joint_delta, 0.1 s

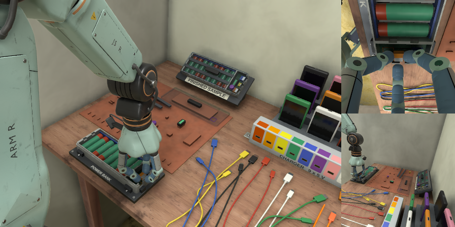R joints 32 1 135 1 37 43, 233 -181 40, -8 -6 -99, 25 -97 4, 15, tips 0 -16 147, 14 9 147, -12 7 146. Torso joints 150. Camera -254 -161 608, 78 -12 -62, -13 -99 4

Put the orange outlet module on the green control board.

R500500500500500500506t500496500i503502500m497502500
